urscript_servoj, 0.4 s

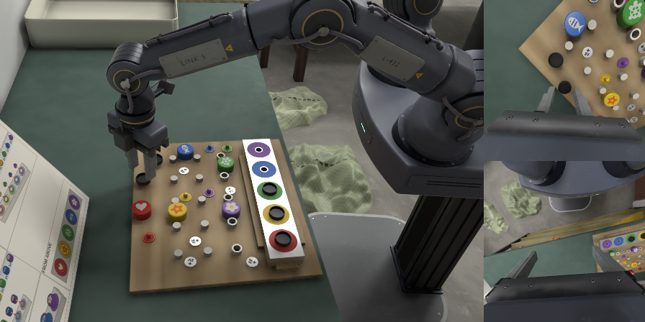R joints -14 7 28 107 -18 81 46, 312 -85 305, 0 0 -100, 0 100 0, 110. L joints -3 65 -14 48 -8 67 54, 654 238 52, 0 0 -100, -81 58 0, 37. Torso joints 528. Base. Camera 491 890 679, -4 -74 -67, -100 -2 7
servoj([-0.2378, 0.1135, 0.4811, 1.8718, -0.3172, 1.4159, 0.8115]) # right
rq_move(0) # right
servoj([-0.0474, 1.1280, -0.2434, 0.8427, -0.1431, 1.1646, 0.9486]) # left
rq_move(168) # left
set_torso([0.528])
set_base([0.000, 0.000, 0.0000])

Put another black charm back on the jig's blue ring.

servoj([-0.2375, 0.1143, 0.4808, 1.8710, -0.3173, 1.4160, 0.8110]) # right
servoj([-0.0392, 1.1471, -0.2437, 0.8512, -0.1428, 1.1324, 0.9483]) # left
set_base([0.000, 0.000, -0.0001])
